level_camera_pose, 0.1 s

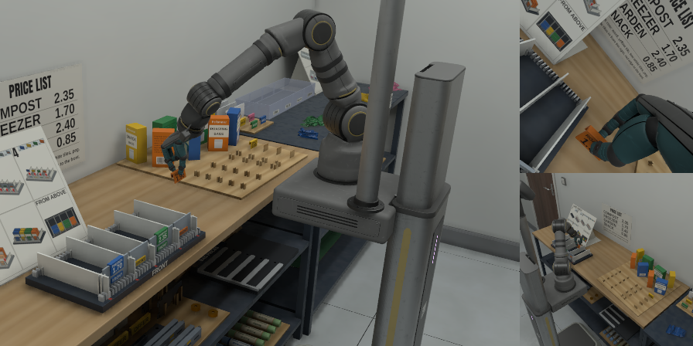R -169 582 1477, 16 99 2, -84 12 53, 0, tips 13 30 104, 13 47 105, 5 38 53. Base. Camera 757, 2 36 93, 100 -6 0
R458646619516599502416512553000t500500500i500500500m500500500 B500500500

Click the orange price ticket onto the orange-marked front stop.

R461653608506600501415504552000t502508498i501492498
